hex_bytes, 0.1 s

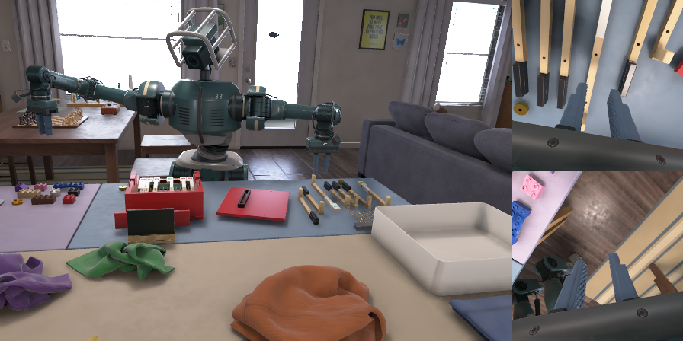R -776 331 1435, 1 100 1, -89 0 47, 28. L 253 416 1359, 0 100 -1, -99 0 -15, 27. Base. Camera 507, 1 30 95, 100 -4 0

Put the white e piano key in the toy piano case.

800800800800800800BE27E36AB82C800800800C23800800800
